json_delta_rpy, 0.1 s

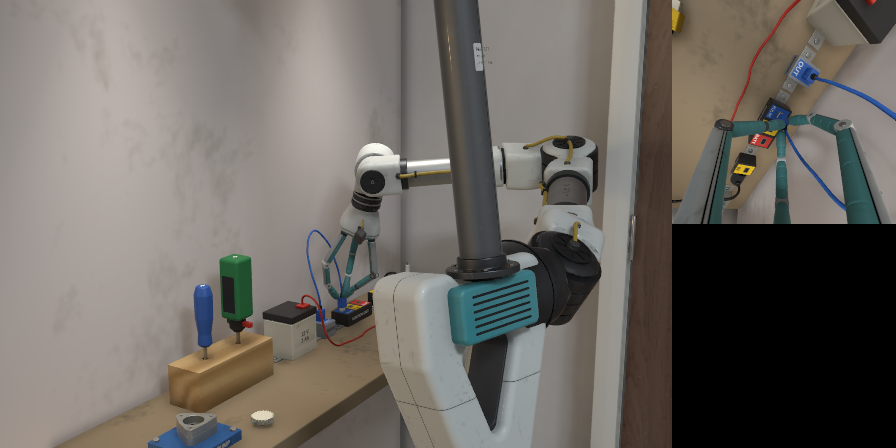R 673 -326 64, 28 7 -96, 91 29 29, 11, tips 0 -4 194, 12 8 197, -16 4 198. Base. Camera -611 755 590, 75 -62 -22, -64 -77 -2

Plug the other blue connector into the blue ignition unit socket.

{"arm": {"position": {"x": 0.7, "y": 0.1, "z": 2.6}, "rotation": {"roll": -0.5, "pitch": 2.5, "yaw": -0.1}, "grip": 0.09, "thumb": {"thumb_x": 0.0, "thumb_y": -5.1, "thumb_z": 2.0}, "index": {"index_x": 1.8, "index_y": 0.7, "index_z": 0.5}, "middle": {"middle_x": -0.1, "middle_y": 2.0, "middle_z": 0.5}}}
